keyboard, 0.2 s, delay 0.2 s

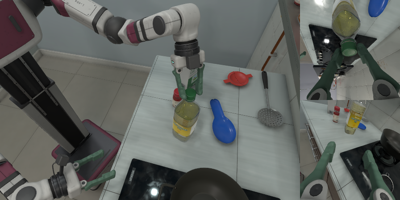R -174 594 190, 79 33 52, 57 -9 -82, 68. L 100 459 364, 13 88 -45, 96 1 29, 35. Camera 742, -4 81 59, 100 5 0

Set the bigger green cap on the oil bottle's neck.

L> a1 e8 x34
